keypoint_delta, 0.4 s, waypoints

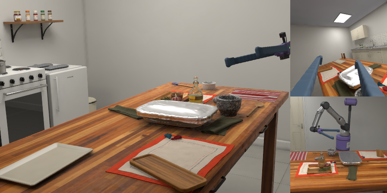R 460 219 1750, -87 7 -50, -45 32 83, 190. Camera 532, 0 22 97, 100 2 0

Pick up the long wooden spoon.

R501501505496520513510499482
